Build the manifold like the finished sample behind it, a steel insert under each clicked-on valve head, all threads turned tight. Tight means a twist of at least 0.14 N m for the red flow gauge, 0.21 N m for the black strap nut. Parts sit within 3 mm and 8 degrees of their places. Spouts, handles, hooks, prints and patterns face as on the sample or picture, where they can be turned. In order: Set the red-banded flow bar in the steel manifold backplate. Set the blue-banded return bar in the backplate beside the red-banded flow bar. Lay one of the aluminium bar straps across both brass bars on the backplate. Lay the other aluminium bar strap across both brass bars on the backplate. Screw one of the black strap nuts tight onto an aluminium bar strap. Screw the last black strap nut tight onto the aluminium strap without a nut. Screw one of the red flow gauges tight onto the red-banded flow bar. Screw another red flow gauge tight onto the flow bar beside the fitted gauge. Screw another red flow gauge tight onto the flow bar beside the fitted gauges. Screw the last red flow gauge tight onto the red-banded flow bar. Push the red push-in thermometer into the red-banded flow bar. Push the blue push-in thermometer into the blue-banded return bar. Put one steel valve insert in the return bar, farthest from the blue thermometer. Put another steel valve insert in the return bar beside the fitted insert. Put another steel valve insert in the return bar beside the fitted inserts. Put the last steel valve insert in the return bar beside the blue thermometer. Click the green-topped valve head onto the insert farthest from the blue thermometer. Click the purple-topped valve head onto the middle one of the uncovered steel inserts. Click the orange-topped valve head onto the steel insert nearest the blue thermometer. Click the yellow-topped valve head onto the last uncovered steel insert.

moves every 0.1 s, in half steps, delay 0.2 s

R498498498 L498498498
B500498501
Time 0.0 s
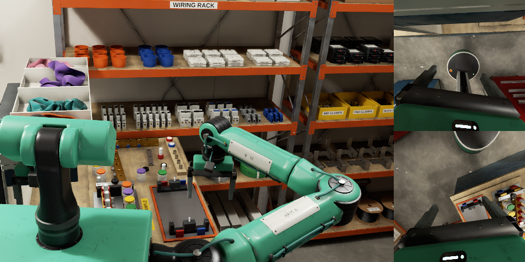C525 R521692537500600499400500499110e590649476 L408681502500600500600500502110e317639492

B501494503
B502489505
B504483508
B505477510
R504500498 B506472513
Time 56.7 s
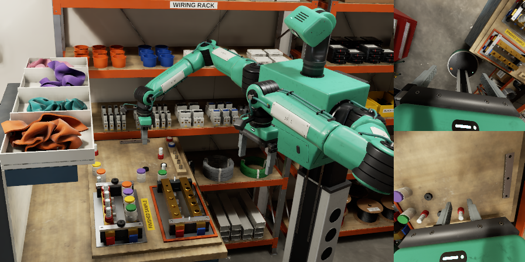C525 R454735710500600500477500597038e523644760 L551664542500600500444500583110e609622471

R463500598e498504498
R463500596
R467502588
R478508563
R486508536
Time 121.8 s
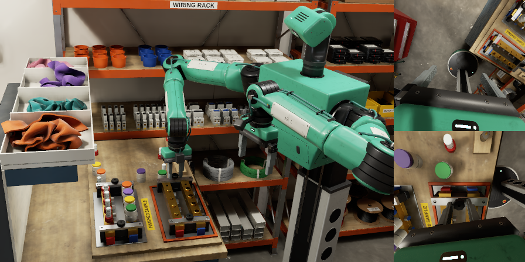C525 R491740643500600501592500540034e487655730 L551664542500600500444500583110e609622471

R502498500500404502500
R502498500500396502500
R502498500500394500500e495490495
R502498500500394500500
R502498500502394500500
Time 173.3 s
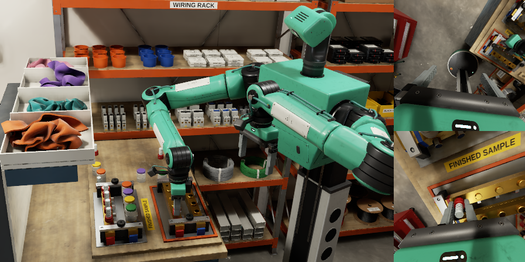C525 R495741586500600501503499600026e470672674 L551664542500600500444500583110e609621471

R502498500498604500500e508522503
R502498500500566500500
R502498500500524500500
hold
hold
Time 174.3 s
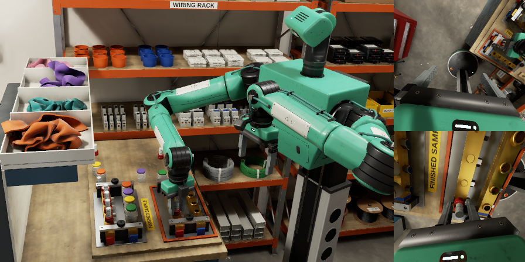C525 R495741586501600500581499558034e472677675 L551664542500600500444500583110e609621471

R502498502500454500500
R502498502500414500500
R502498500500394500500e491476493
R502498500498390502500
R502498502498388502500
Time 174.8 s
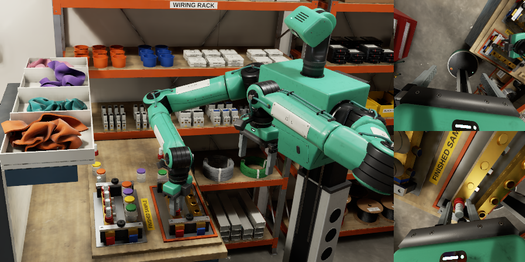C525 R495741586501600501540499591034e471674674 L551664542500600500444500583110e609621471

R502498502500388500500e491472493
R502498500500390500500
R502498500500390500500
R502498502500388502500
R502498502498388502500
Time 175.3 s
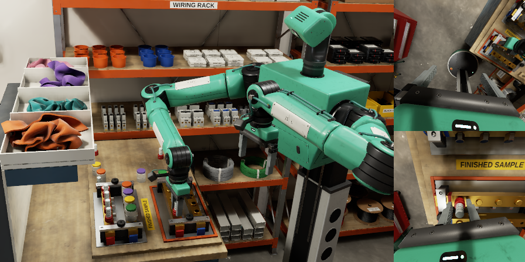C525 R495741586501600500451500587034e469669673 L551664542500600500444500583110e609621471

R502496500498388500500e493472491
R502498502500390500500
R500498500500390500500
R502498502500390500500
R502498502500388502500
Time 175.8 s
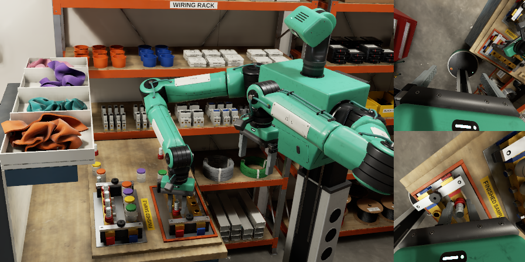C525 R495741586501600500400501493034e467662671 L551664542500600500444500583110e609621471

R502498502498388502500e497480491
R502498500500388500500
R502498500500390500500
R502498500500390500500
R502498502500388500500e498480488
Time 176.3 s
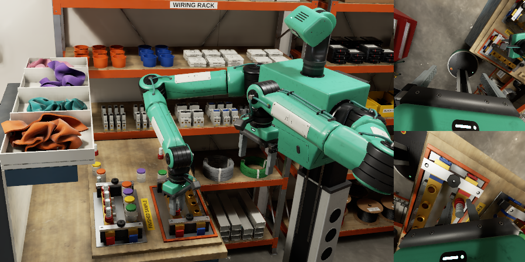C525 R495741586501600501446501416034e467658670 L551664542500600500444500583110e609621471

R502498502500388500500
R502496502498388500500
R502498500498390500500
R500498502500390502500e498478490
R502498502500390502500
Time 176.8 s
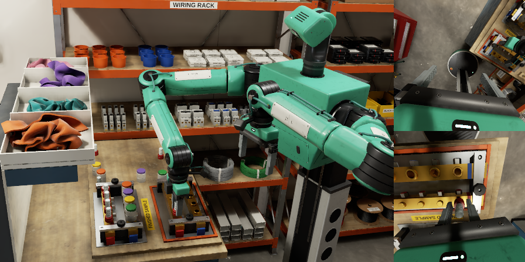C525 R495741586501600500553499415034e466652668 L551664542500600500444500583110e609621471

R502498500500388500500
R502498500500390500500
R502498502500398502500
R502498502500436502500
R502498500500474500500
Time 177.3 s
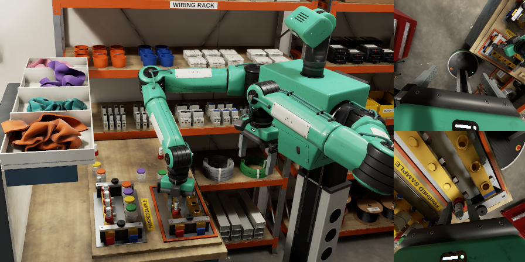C525 R495741586501600500600499490034e466648666 L551664542500600500444500583110e609621471

hold
R502498502500500500466
hold
hold
hold
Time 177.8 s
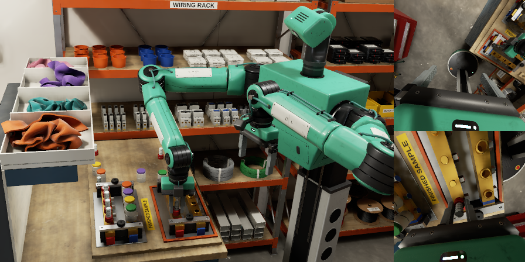C525 R495741586501600500599499511025e466647665 L551664542500600500444500583110e609621471

R504500503500508500500
R504500503500546500500e501502496
R504500503500588500500
R504500503500608500500
R504500503500612498500
R504500503500614498500
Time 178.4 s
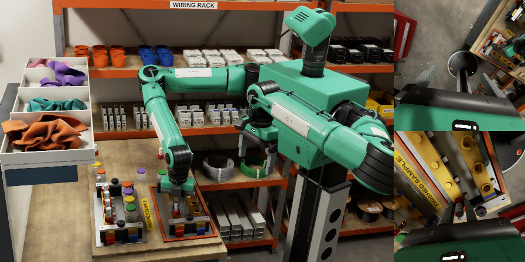C525 R495741586500600500595500469025e466649666 L551664542500600500444500583110e609621471

R504500503500612498500e502516502
R504500503500612498500
R504500501500612498500
R504500501500612498500
R504498501500612498500
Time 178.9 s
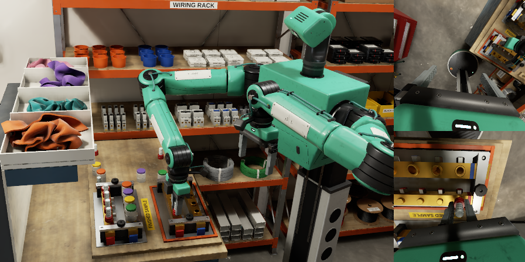C525 R495741586500600500522500403025e466653668 L551664542500600500444500583110e609621471

R504498501500612498500e504520503
R504498501500614498500
R504498501500612498500
R504498501498610498500e503518505
R504498501498612498500
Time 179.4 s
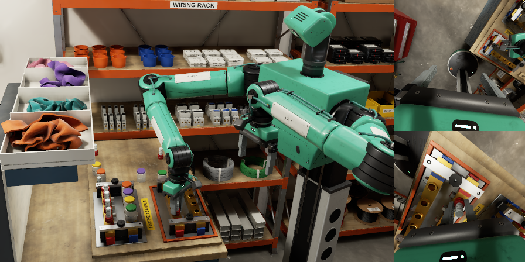C525 R495741586500600501428500431025e467659670 L551664542500600500444500583110e609621471

R504498499500612498500
R504498499500612498500
R502498498498610498500e505522505
R502498498498610498500
R502498498498612498500
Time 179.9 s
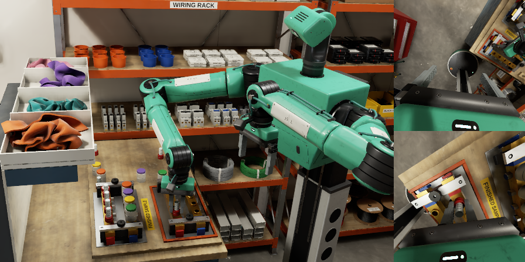C525 R495741586500600501404500526025e468664672 L551664542500600500444500583110e609621471

R502498498498612498500e505522507
R502498498498612498500
R502498500498610500500
R502498500498610500500
R502498500498612500500e507522505
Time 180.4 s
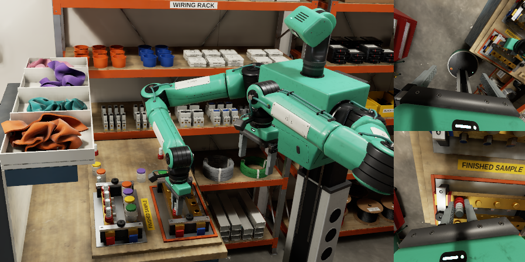C525 R495741586500600501473499596025e469670673 L551664542500600500444500583110e609621471

R502498500498612500500
R502498500498612500500
R502498500498602500500e508522503
R502498500498566500500
R502498500498524500500
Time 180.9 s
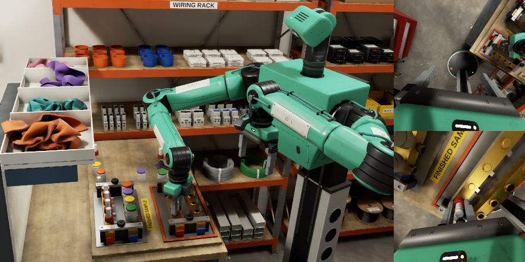C525 R495741586500600501568499573025e472676675 L551664542500600500444500583110e609621471

hold
hold
R502498500498500500510
R502498500498500500509
hold
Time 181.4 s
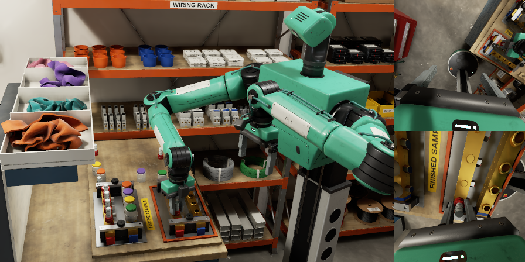C525 R495741586501600501581499559025e472677675 L551664542500600500444500583110e609621471

hold
R502498502500492500500
R502498502500456500500
R502500500500416502500
R502498500500396502500
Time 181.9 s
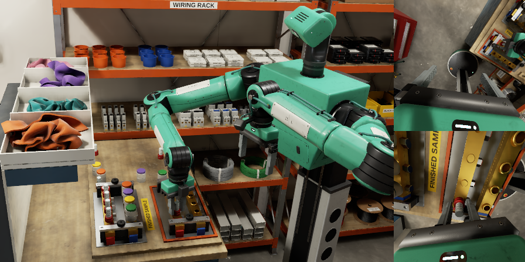C525 R495741586501600500577499564034e471676675 L551664542500600500444500583110e609621471

R502498500500392500500e491474491
R502498502500390500500
R502498502500390500500
R502498502500392502500
R502498500498392500500e493474493
